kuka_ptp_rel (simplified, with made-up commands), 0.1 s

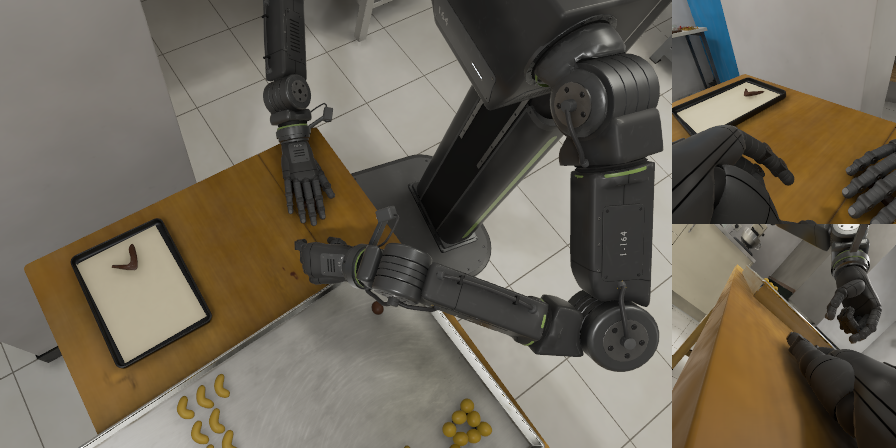R joints 49 37 -94 101 99 -10 -52, 379 42 735, 6 44 -90, 14 89 44, 24, tips 46 87 62, 22 120 83, 4 128 87, -15 122 82, -34 103 71. L joints 6 58 -23 123 67 -49 32, 419 173 839, -16 -52 -84, -97 26 2, 20, tips 17 -16 105, 17 -62 106, 5 -36 59, -8 -35 52, -18 -34 47. Torso joints 683. Base. Camera 581 437 1610, -24 -34 -91, -92 37 11

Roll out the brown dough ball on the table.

R: PTP_REL {A1 -2.07, A2 2.39, A3 2.59, A4 1.17, A5 2.38, A6 -1.80, A7 -3.81}
R: GRIP(23.5)
L: GRIP(20.3)
